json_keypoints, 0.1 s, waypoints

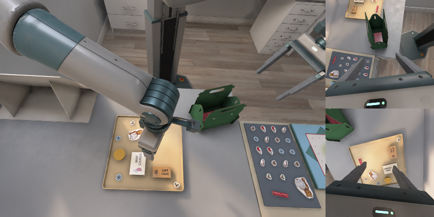R 586 -371 140, 0 0 -100, 67 -74 -1, 99. L 575 95 213, -7 -42 -91, -99 17 0, 119. Base. Camera 726 -437 644, -43 24 -87, 42 91 4
{"right": {"points": [586.3, -372.0, 260.4, 546.0, -327.1, 140.8, 625.6, -415.9, 140.1]}, "left": {"points": [583.7, 144.9, 321.3, 506.4, 107.0, 212.5, 643.8, 83.1, 212.6]}, "base": [0.0, 0.0, 0.000]}

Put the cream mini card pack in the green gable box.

{"right": {"points": [594.4, -424.4, 204.2, 545.1, -391.1, 84.2, 644.2, -457.5, 84.3]}, "left": {"points": [583.3, 145.1, 321.2, 506.0, 106.0, 212.7, 643.8, 84.2, 212.1]}, "base": [0.0, -0.1, 0.000]}
